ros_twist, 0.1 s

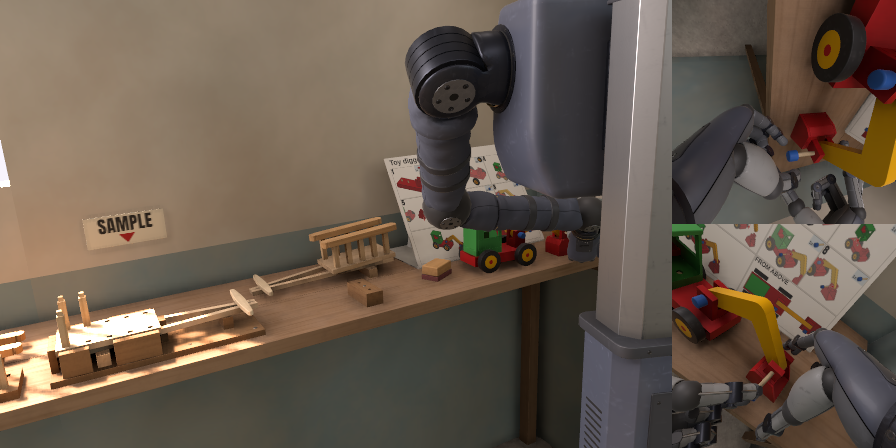R 536 -228 62, -9 15 -99, 86 51 0, 96, tips 15 -13 123, 23 104 125, 6 106 125, -10 40 66, -21 38 59. L 485 -216 59, 89 -46 0, 0 0 100, 21, tips 15 -22 124, 15 -72 125, 6 -43 73, -10 -41 64, -21 -39 59. Base. Camera -732 455 443, 97 -6 -24, -8 -99 -7

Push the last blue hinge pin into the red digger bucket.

right_twist: {linear: {x: 0.001, y: 0.007, z: 0.004}, angular: {x: 0.06, y: 0.02, z: -0.03}}
right_gripper: {position: 0.096}
right_thumb: {thumb_x: 0.000, thumb_y: 0.000, thumb_z: 0.000}
right_index: {index_x: 0.000, index_y: 0.000, index_z: 0.000}
right_middle: {middle_x: 0.000, middle_y: 0.000, middle_z: 0.000}
right_ring: {ring_x: 0.000, ring_y: 0.000, ring_z: 0.000}
right_little: {little_x: 0.000, little_y: 0.000, little_z: 0.000}
left_twist: {linear: {x: -0.027, y: 0.085, z: 0.057}, angular: {x: -0.45, y: 0.25, z: 0.41}}
left_gripper: {position: 0.021}
left_thumb: {thumb_x: 0.000, thumb_y: 0.000, thumb_z: 0.000}
left_index: {index_x: 0.000, index_y: 0.000, index_z: 0.000}
left_middle: {middle_x: 0.000, middle_y: 0.000, middle_z: 0.000}
left_ring: {ring_x: 0.000, ring_y: 0.000, ring_z: 0.000}
left_little: {little_x: 0.000, little_y: 0.000, little_z: 0.000}
cmd_vel: {linear: {x: 0.000, y: 0.000}, angular: {z: 0.00}}
